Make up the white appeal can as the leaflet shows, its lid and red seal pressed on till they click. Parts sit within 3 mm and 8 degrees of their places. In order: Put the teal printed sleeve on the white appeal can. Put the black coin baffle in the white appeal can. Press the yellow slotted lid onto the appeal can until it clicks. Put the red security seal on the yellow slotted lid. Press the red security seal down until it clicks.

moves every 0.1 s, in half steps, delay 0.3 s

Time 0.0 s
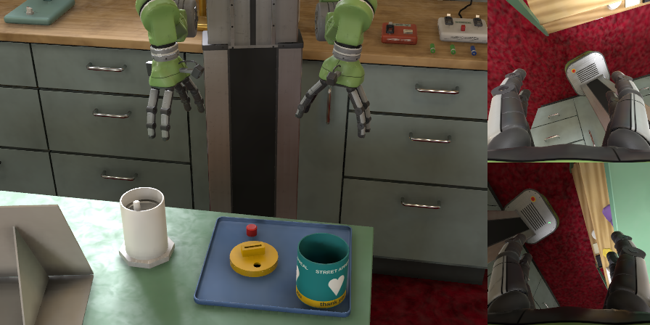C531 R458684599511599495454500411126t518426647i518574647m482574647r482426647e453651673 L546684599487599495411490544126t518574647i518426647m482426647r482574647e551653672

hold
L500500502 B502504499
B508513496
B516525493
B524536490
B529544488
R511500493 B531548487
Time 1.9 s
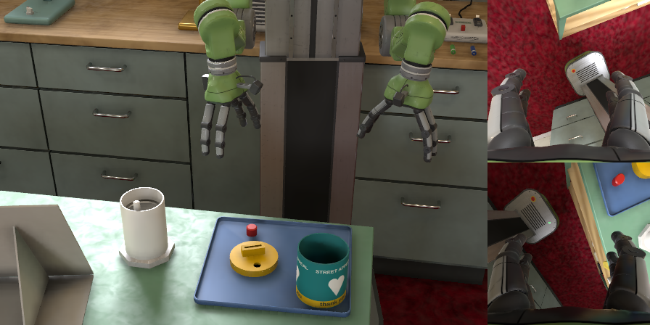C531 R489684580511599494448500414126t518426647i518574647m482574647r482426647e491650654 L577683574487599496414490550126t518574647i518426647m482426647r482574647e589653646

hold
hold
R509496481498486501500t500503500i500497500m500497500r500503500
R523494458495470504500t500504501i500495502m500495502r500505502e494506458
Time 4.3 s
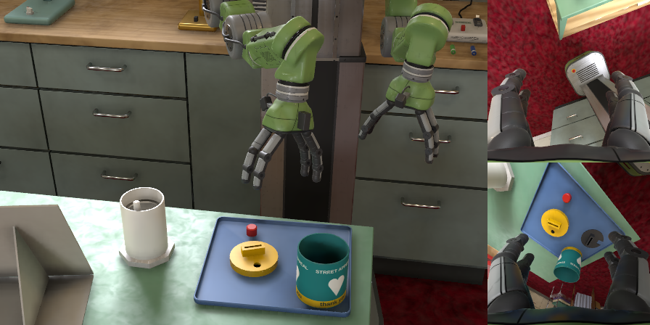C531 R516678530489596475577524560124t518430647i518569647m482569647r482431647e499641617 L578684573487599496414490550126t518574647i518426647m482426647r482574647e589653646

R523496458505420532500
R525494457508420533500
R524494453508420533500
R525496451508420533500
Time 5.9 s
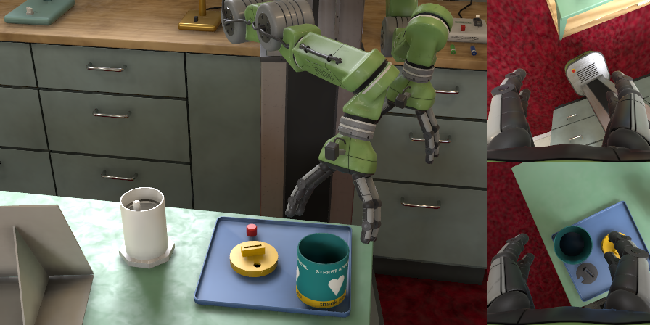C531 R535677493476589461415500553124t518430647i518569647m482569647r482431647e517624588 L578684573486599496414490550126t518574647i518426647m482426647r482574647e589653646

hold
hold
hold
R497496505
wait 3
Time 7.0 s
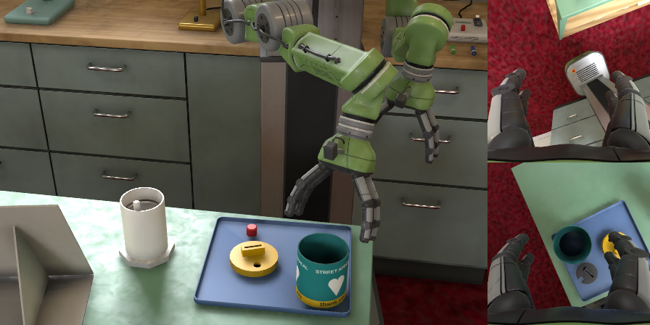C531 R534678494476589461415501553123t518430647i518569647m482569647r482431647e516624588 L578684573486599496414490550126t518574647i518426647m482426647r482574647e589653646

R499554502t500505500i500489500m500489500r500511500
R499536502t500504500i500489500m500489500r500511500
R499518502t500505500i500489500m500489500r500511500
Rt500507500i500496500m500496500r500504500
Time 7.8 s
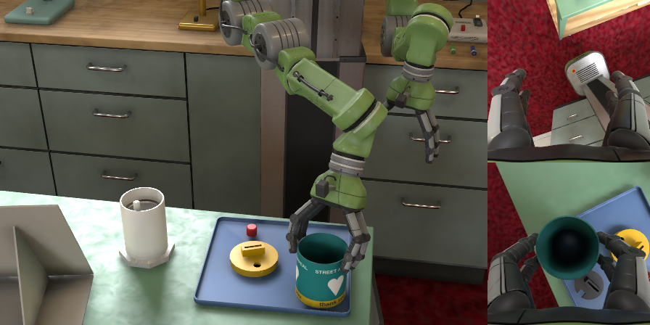C531 R532696494476589461415500553083t518450647i518548647m482548647r482451647e515635589 L578684573486599496414490550126t518574647i518426647m482426647r482574647e589653646

Rt500502500i500492500m500492500
Rt500503500i500494500m500494500
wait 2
R495480506501498502500
R484458509
R459442516500496500500
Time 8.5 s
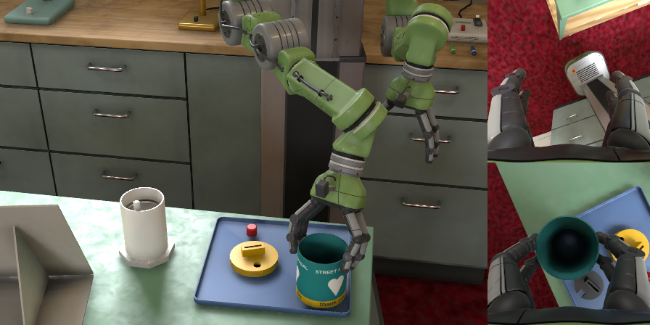C531 R532696494476589461415500553082t518449647i518547647m482546647r482451647e515635589 L578684573486599496414490550126t518574647i518426647m482426647r482574647e589653646

R431438527500494500500
R410438535500492500500
R397438539502488499500
R391440540502486499500
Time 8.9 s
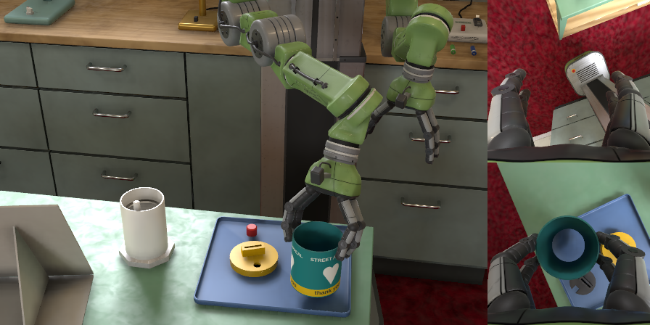C531 R528688496476589461414500551082t518449647i518547647m482546647r482451647e512633592 L578684573486599496414490550126t518574647i518426647m482426647r482574647e589653646

R391444540502486501500
R390448543502486501500
R388450543502486501500
R388452543501486502500
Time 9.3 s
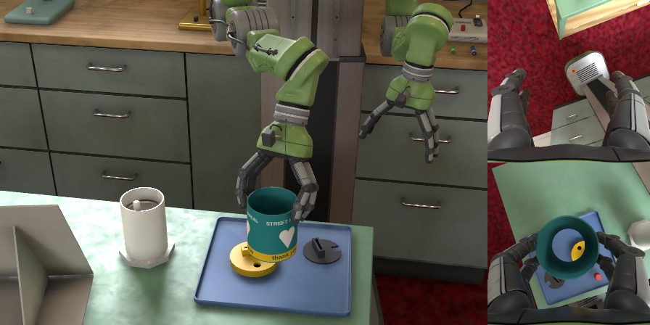C531 R507675504481589458410501543082t518449647i518547647m482546647r482451647e500633603 L577684573486599496414490550126t518574647i518426647m482426647r482574647e589653646

R388456543501486502500
R386460544502486501500
R385466542502488499500
R395476539500490500500
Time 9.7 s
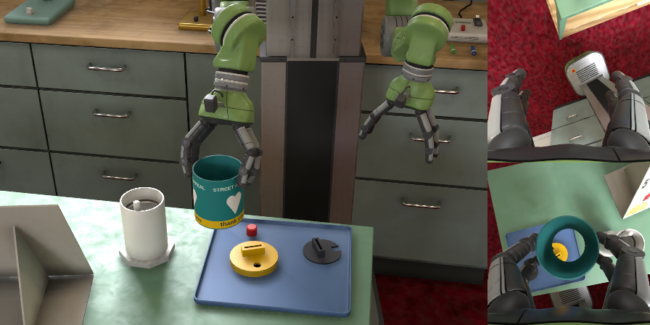C531 R483664512486589456405500532082t518449647i518547647m482546647r482451647e490636612 L578684573486599496414490550126t518574647i518426647m482426647r482574647e589653646

R410486535501492502500
R435504527501496502500
R459518518
R480518510501500502500
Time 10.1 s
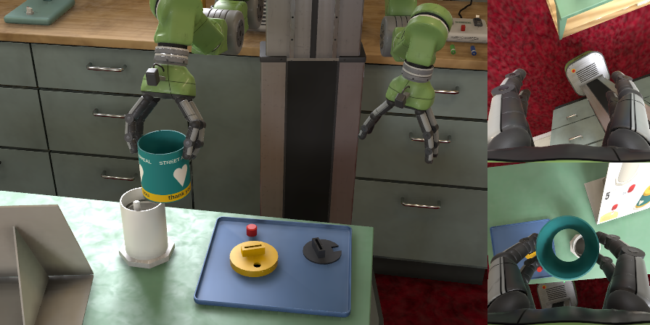C531 R459657521490589455403501522082t518449647i518547647m482546647r482451647e482638615 L577684573486599496414490550126t518574647i518426647m482426647r482574647e589653646

R495508504
hold
hold
hold
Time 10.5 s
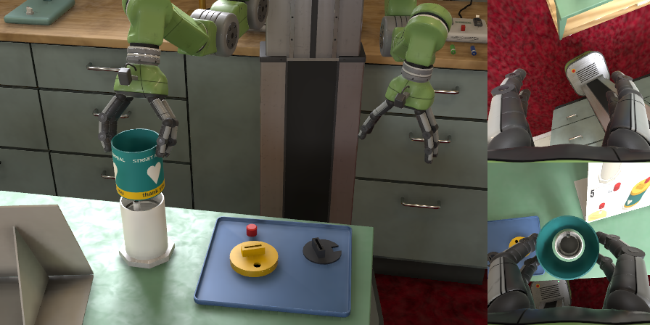C531 R448659525491589455402500520082t518449647i518547647m482546647r482451647e479639617 L577684573487599496414490550126t518574647i518426647m482426647r482574647e589653646

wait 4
R502498501
hold
hold
hold
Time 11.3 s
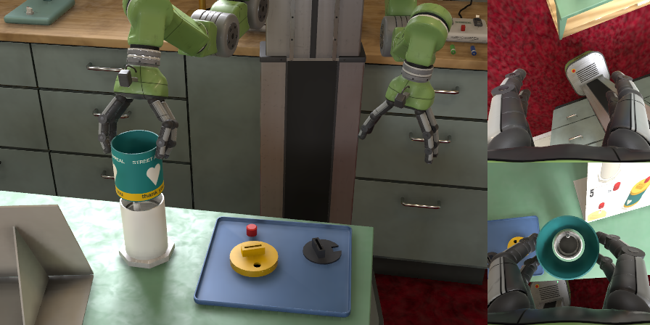C531 R448660525490589455402500520082t518449647i518547647m482546647r482451647e479639617 L577684573487599496414490550126t518574647i518426647m482426647r482574647e589653646

R503514503
R503528503
R502526501499498498500
R502520501
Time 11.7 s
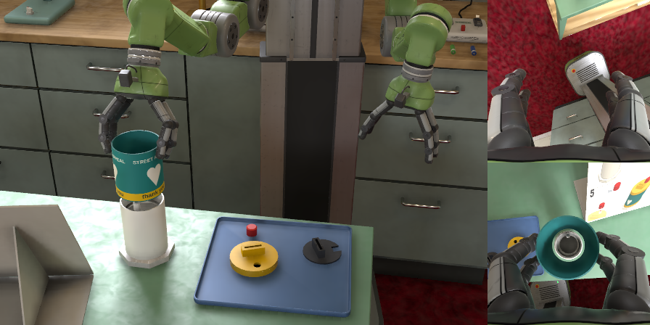C531 R448660525490589455402500520082t518449647i518547647m482546647r482451647e479639617 L577684573487599496414490550126t518574647i518426647m482426647r482574647e589653646

R501522502
R501528502
R501548504
R501564504
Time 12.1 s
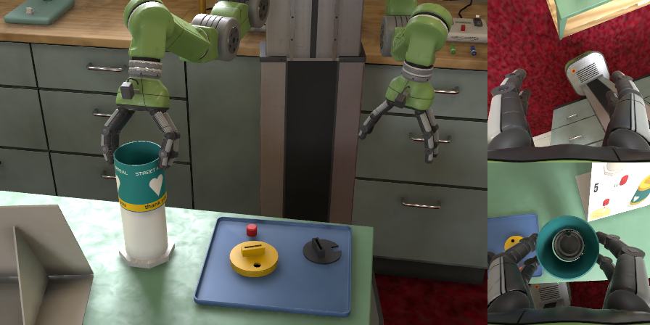C531 R449666525491589455402500520082t518449647i518547647m482546647r482451647e480642618 L577684573487599496414490550126t518574647i518426647m482426647r482574647e589653646

R502572501
R502572501
R501564504
R501552504
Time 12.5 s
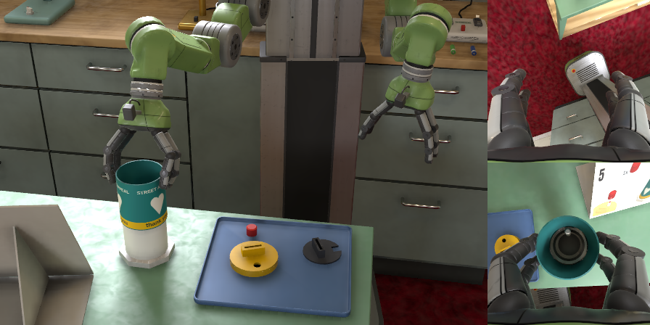C531 R449678525491589455402500520082t518449647i518547647m482546647r482451647e480647620 L577684573487599496414490550126t518574647i518426647m482426647r482574647e589653646

R501538502
R501524502
R501512502
hold
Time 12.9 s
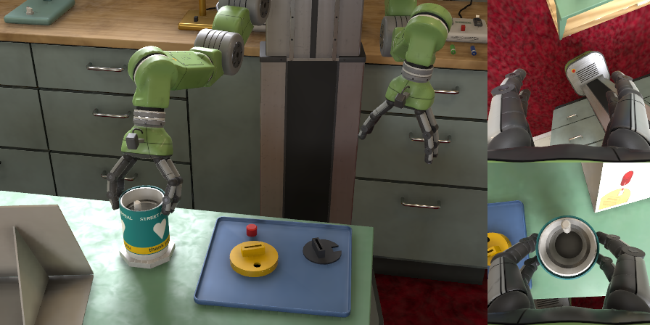C531 R449691525492589455402501520082t518449647i518547647m482546647r482451647e481653623 L577684573487599496414490550126t518574647i518426647m482426647r482574647e589653646

hold
Rt500502500i500495500m500496500r500506500
Rt500501500i500498500m500499500r500502500
Rt500499500i500501500m500501500r500499500
Rt500499500i500501500m500501500r500499500
Rt500498500i500502500m500502500r500498500
Rt500497500i500503500m500503500r500498500
Rt500495500i500507500m500507500r500494500
Rt500497500m500507500r500496500
Rt500499500
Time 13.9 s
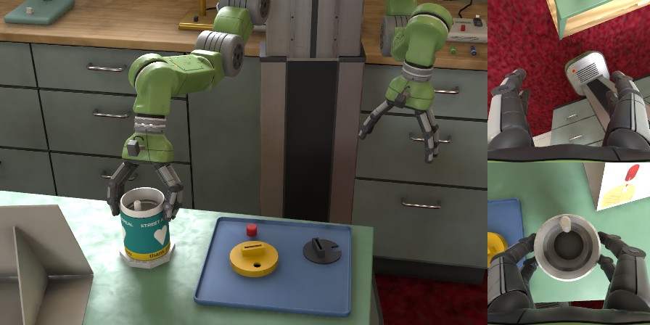C531 R449694525491589455402501520085t518447647i518549647m482548647r482449647e482654623 L577684573487599496414490550126t518574647i518426647m482426647r482574647e589653646

Rt500501500
R501494502
R501478502
R501460502
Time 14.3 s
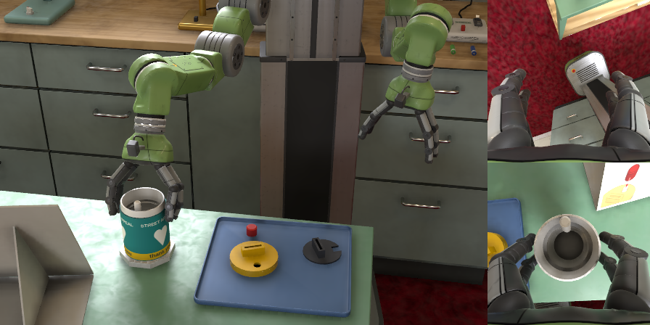C531 R449694525492589455402501520095t518444647i518555647m482554647r482445647e482654623 L577684573487599496414490550126t518574647i518426647m482426647r482574647e589653646

R501446502
R501442502
R501448502
R501460502
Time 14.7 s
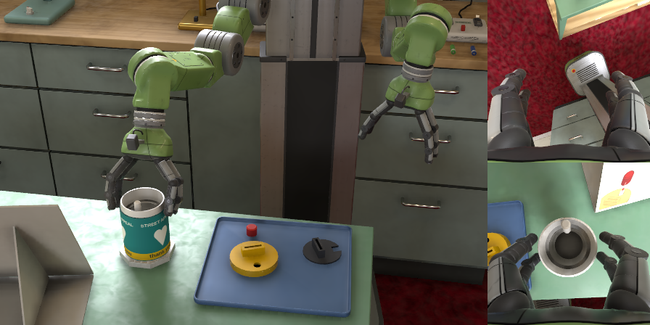C531 R449689525492589455402501520095t518444647i518555647m482555647r482445647e481653623 L577684573487599496414490550126t518574647i518426647m482426647r482574647e589653646

R501478502
hold
hold
hold
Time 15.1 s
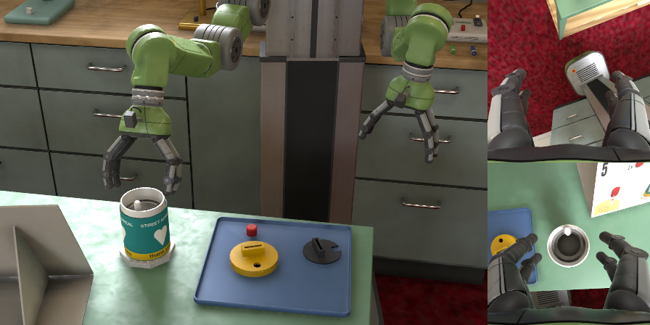C531 R449678525491589455402501520095t518444647i518555647m482555647r482445647e481649621 L577684573487599496414490550126t518574647i518426647m482426647r482574647e589653646

hold
R519482501502500501500t500506500i500495500m500495500r500506500e502504493
R540470501504498501500t500512500i500489500m500489500r500511500e507502488
R572478498509492502500t500512500i500488500m500489500r500512500e516496489
R603496495513488502500i500488500m500489500r500512500
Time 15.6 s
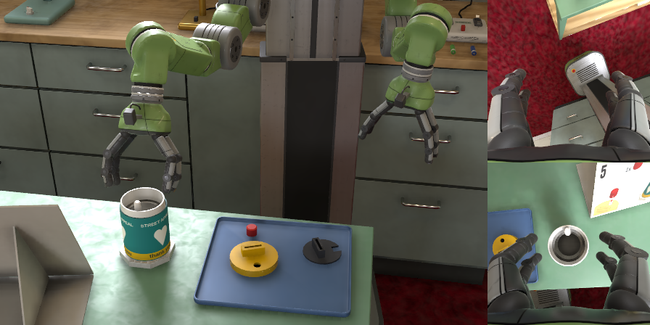C531 R449678525492589455402501520095t518444647i518555647m482555647r482445647e481648621 L577684573487599496414490550126t518574647i518426647m482426647r482574647e589653646

R619514494520484503500t500504500i500488500m500488500r500512500
R624526495523482502500t500503500i500490500m500489500r500510500
R621532494523480502500t500505500i500495500m500495500r500505500
R621536494525478501500i500496500m500496500r500503500
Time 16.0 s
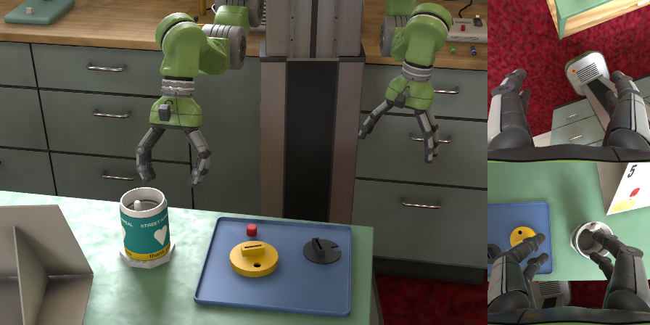C531 R467675524492592462401497513069t518457647i518542647m482542647r482459647e484648618 L577684573487599496414490550126t518574647i518426647m482426647r482574647e589653646

R619538494525478499500t500505500i500498500
R619540494522478498500t500505500
R617544495522478498500t500503499i500495499m500495499r500505499
R613544496520480496500t500508498i500487497m500487497r500513497
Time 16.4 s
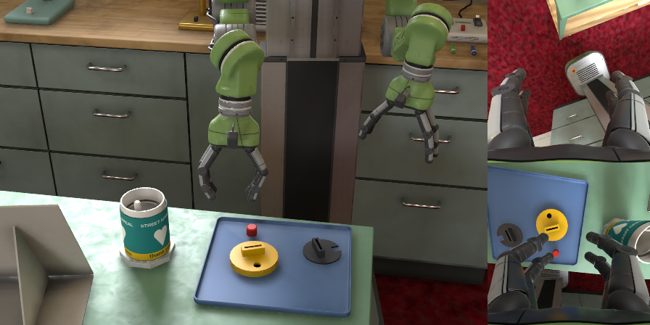C531 R494683523495598479400494497056t518462647i518534647m482534647r482466647e491645611 L577684573487599496414490550126t518574647i518426647m482426647r482574647e589653646

R601542497515484496500t500501500i500501500m500501500r500499500
R585538498511488495500i500504501r500496501
R564532498505492496500
R541526498501496498500
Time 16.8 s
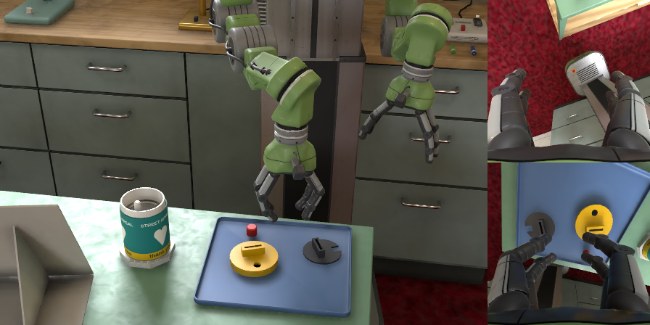C531 R520693522498600496402497481041t518469646i518526645m482526645r482474645e501642600 L578684573487599496414490550126t518574647i518426647m482426647r482574647e589653646

R519518501m500501500
R504510501
R499504502
hold
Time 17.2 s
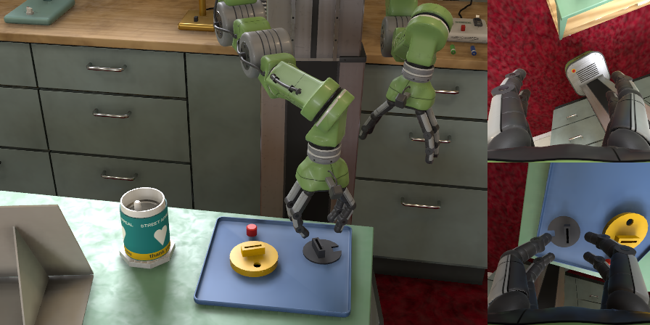C531 R533700522499600501403499476049t518467647i518532647m482533647r482467647e507642594 L578684573486599496414490550126t518574647i518426647m482426647r482574647e589653646

hold
hold
hold
hold
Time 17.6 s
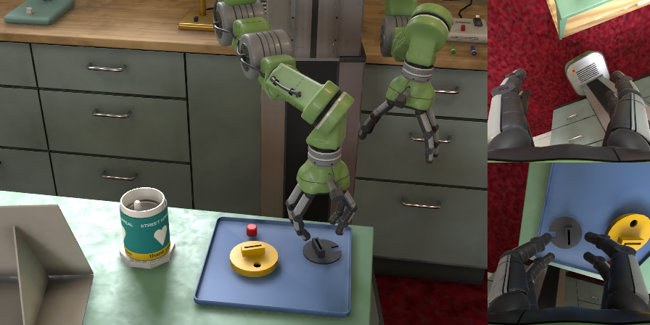C531 R533701522499600500403499476050t518467647i518532647m482533647r482467647e507643595 L578684573486599496414490550126t518574647i518426647m482426647r482574647e589653646

hold
R496500501
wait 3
R498522501t500506500i500494500m500494500r500506500e499498498
R498544501499500498500t500511500i500489500m500489500r500511500
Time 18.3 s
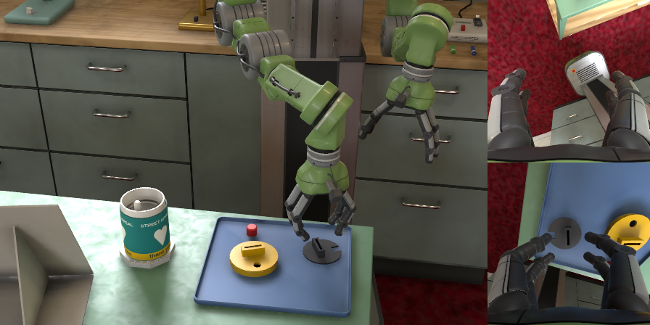C531 R533701522499600500403499476050t518467647i518532647m482533647r482467647e507643595 L578684573486599496414490550126t518574647i518426647m482426647r482574647e589653646

R499546502t500512500i500488500m500488500r500512500
R501534502t500512500i500488500m500488500r500512500
R501516502t500512500i500488500m500488500r500512500
Rt500502499i500497499m500497499r500503499
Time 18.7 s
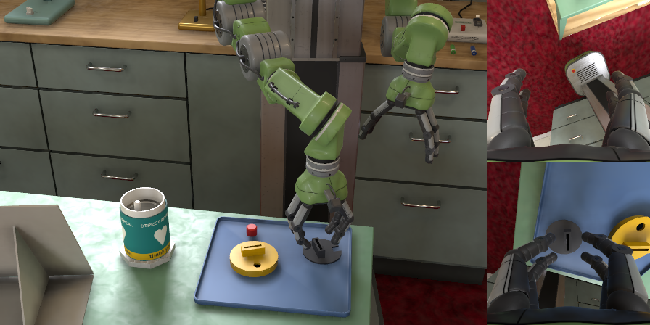C531 R533707522500600500403500476035t518475647i518526647m482526647r482474647e507643594 L578684573486599496414490550126t518574647i518426647m482426647r482574647e589653646

Rt500507497i500489496m500489496r500511496
Rt500504500i500496500m500496500r500504500
Rt500504500i500494499m500495499r500505499
Rt500508497i500487495m500487495r500512495
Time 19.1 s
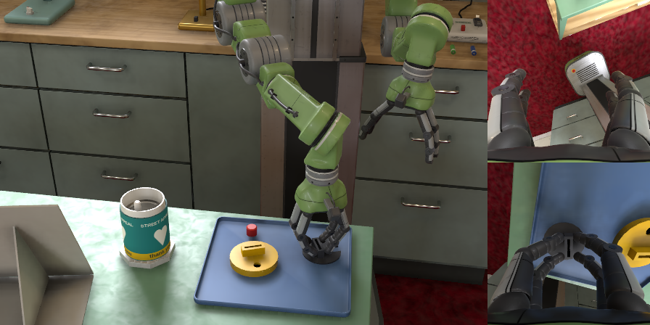C531 R533711521500600500403500476013t518486647i518515647m482515647r482485647e507645595 L578684573486599496414490550126t518574647i518426647m482426647r482574647e589653646

Rt500514493i500478489m500479490r500521490
Ri500479489m500480490r500520490
Ri500480490
hold
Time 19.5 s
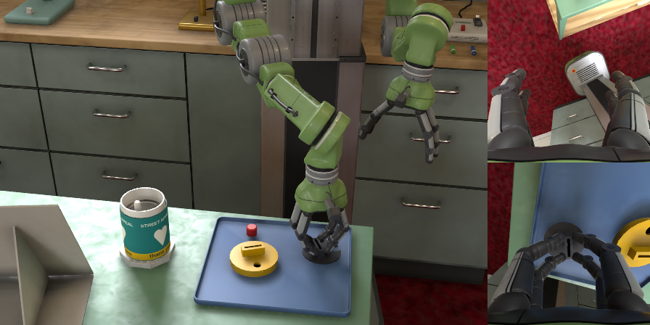C531 R533711522500600500403500476008t518488646i518512646m482512646r482488645e507645595 L578684573486599496414490550126t518574647i518426647m482426647r482574647e589653646

hold
R494478502500502500500
R486454502500508500500
R459438504500526500500
R429432506502546499500
R406432507502562499500m500488494r500512494
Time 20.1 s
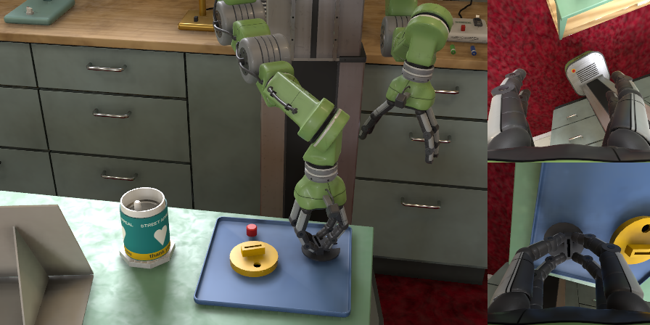C531 R532707521500600500403500477008t518488646i518511645m482512645r482488645e507645595 L578684573486599496414490550126t518574647i518426647m482426647r482574647e589653646

R396438507501574502500
R392446509502582501500
R394452508502586501500
R396456507502588501500
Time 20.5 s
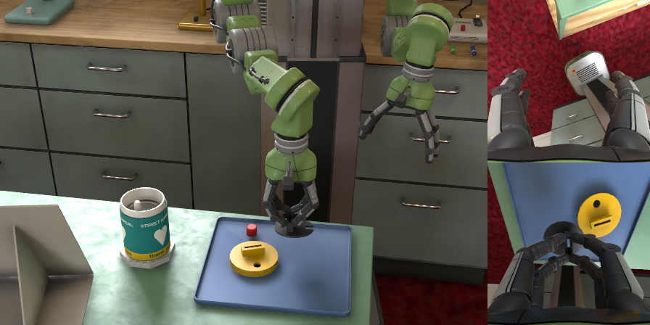C531 R516693522501600499401501515008t518488646i518511645m482506643r482495643e501642597 L578684573486599496414490550126t518574647i518426647m482426647r482574647e589653646

R398458507502586501500
R393460506501586502500
R390462507501586502500
R386466508502582501500e456472492
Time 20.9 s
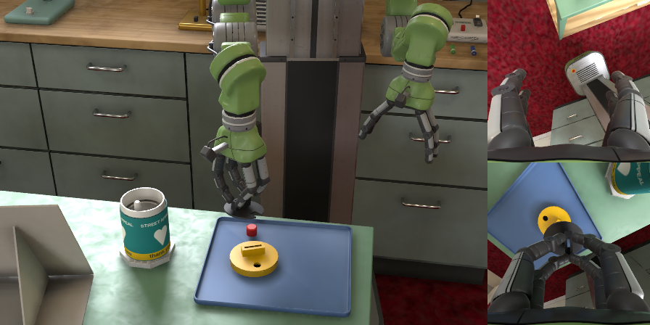C531 R493683524501600500430501572008t518488646i518511645m482506643r482495643e492639599 L577684573486599496414490550126t518574647i518426647m482426647r482574647e589653646

R388468508502574501500
R398474507501560502500
R413484509501544502500
R435496506501526502500
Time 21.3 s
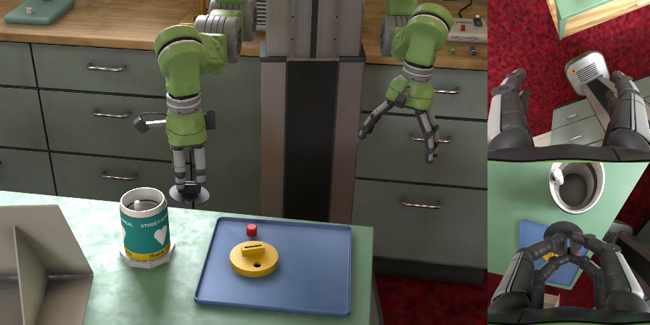C531 R468675525501600500486500599008t518488646i518511645m482506643r482495643e482635598 L577684573486599496414490550126t518574647i518426647m482426647r482574647e589653646

R456506505499512502500
R478508504498504501500
R495504504
R502502501501500502500
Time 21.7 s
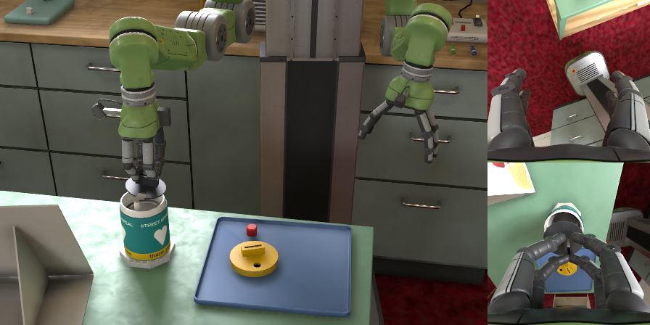C531 R452673526501600501515499599008t518488646i518511645m482506643r482495643e474633596 L577684573487599496414490550126t518574647i518426647m482426647r482574647e589653646

hold
hold
hold
hold
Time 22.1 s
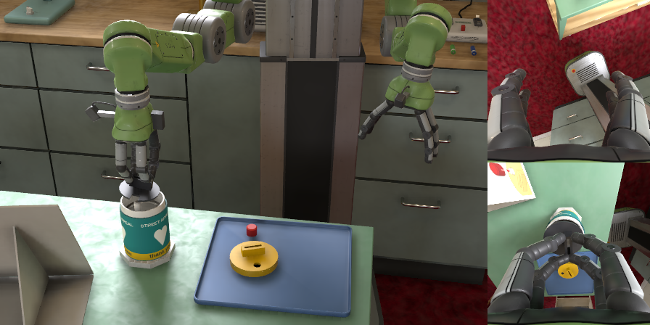C531 R449674526500600500517500599008t518488646i518511645m482506643r482495643e473634596 L577684573487599496414490550126t518574647i518426647m482426647r482574647e589653646

hold
hold
R503498503
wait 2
R502498501
hold
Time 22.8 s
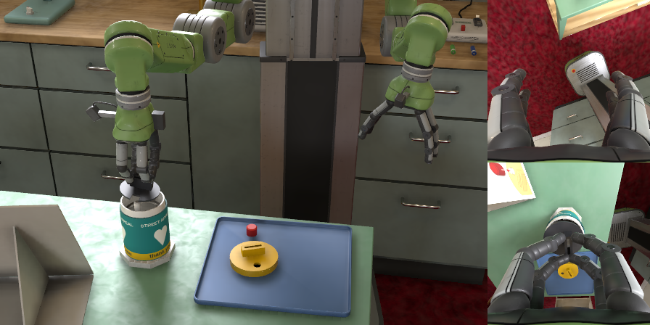C531 R449674526500600500517500599008t518488646i518511645m482506643r482495643e473634596 L577684573487599496414490550126t518574647i518426647m482426647r482574647e589653646

R501498504499500498500
R499498502500500492500
R499498502499502488500
R499498502500502485500
R496498501499502484500
R498498501498502486500
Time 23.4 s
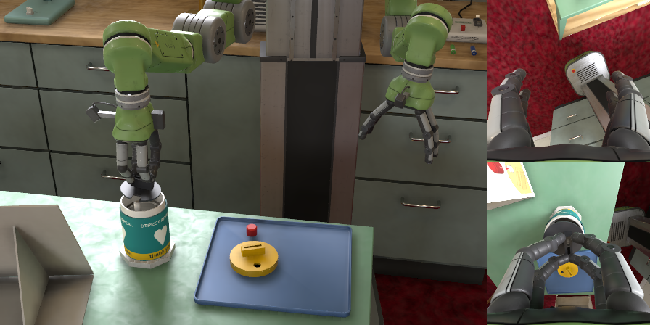C531 R449674526501600500517500599008t518488646i518511645m482506643r482495643e473634596 L577684573487599496414490550126t518574647i518426647m482426647r482574647e589653646

R499498502499500490500
R501498504500500494500
hold
hold
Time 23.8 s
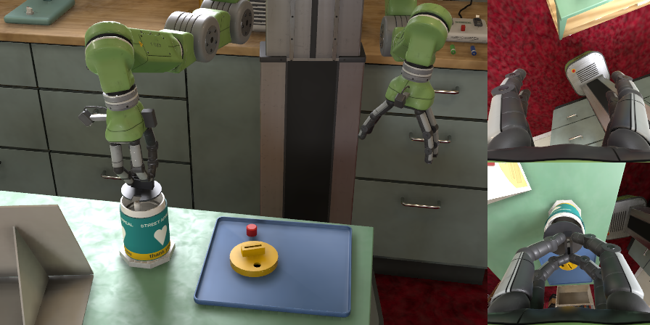C531 R449674526514599500518498598008t518488646i518511645m482506643r482495643e469633595 L577684573487599496414490550126t518574647i518426647m482426647r482574647e589653646

hold
hold
R501502502
R500506500
R501510502
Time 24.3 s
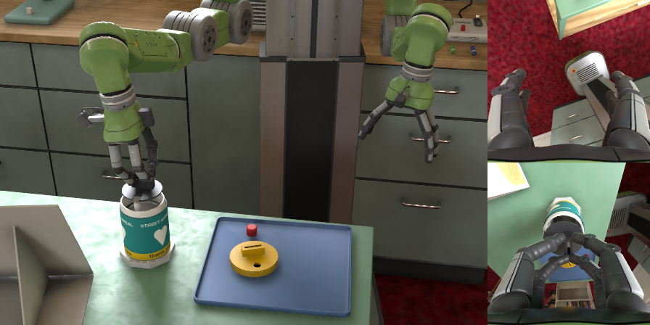C531 R449674526517599500518497598008t518488646i518511645m482506643r482495643e468632595 L577684573487599496414490550126t518574647i518426647m482426647r482574647e589653646

R501512502499500502500
R501514502
R501510502
R501504504
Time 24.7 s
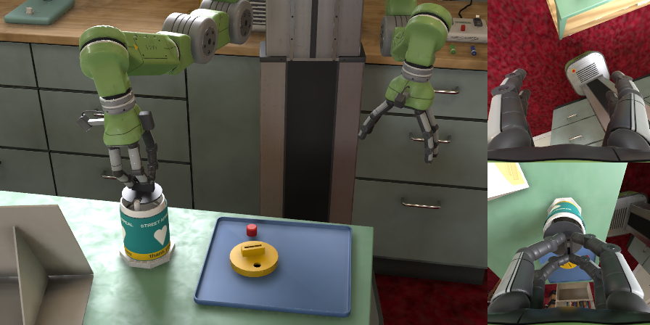C531 R449676526516599500518497598008t518488646i518511645m482506643r482495643e468633594 L577684573487599496414490550126t518574647i518426647m482426647r482574647e589653646

hold
hold
R502498501
hold
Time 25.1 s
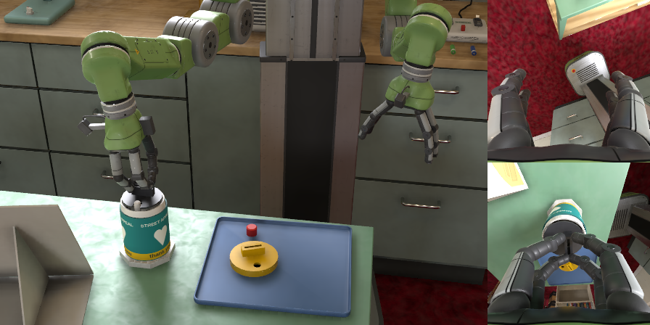C531 R449678526516599499518498598008t518488646i518511645m482506643r482495643e469635595 L577684573487599496414490550126t518574647i518426647m482426647r482574647e589653646

hold
R501504502
R501512502499498498500
R501516504
R501516502500500500500
R501518502
R502516501
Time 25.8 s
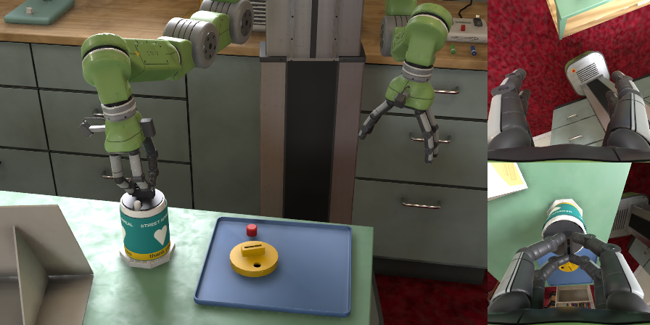C531 R449680526516599499517498598008t518488646i518511645m482506643r482495643e468636595 L577684573487599496414490550126t518574647i518426647m482426647r482574647e589653646

R503510503
hold
hold
hold
